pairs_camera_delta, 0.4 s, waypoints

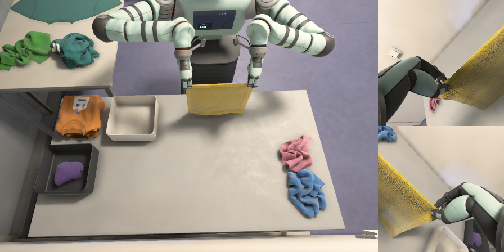R -4 -163 918, 4 47 88, 2 88 -47, 0, tips 17 34 104, 18 47 106, 3 43 103. L 242 -171 915, 3 47 88, -2 -88 47, 0, tips 14 -34 103, 18 -48 105, 3 -46 104. Base. Camera 1797, -3 -42 -91

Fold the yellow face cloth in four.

R: position x=-3 y=-47 z=+8 rotation rx=+2.7 ry=-0.3 rz=+0.0 thumb thumb_x=-2 thumb_y=+14 thumb_z=-6 index index_x=-1 index_y=-12 index_z=-5 middle middle_x=+0 middle_y=-1 middle_z=-1 | L: position x=+0 y=-46 z=+8 rotation rx=+2.9 ry=+0.0 rz=-0.1 thumb thumb_x=+0 thumb_y=-12 thumb_z=-5 index index_x=-1 index_y=+10 index_z=-4 middle middle_x=+0 middle_y=+2 middle_z=-1 | base forward=+0 left=+0 turn_left=+0.0
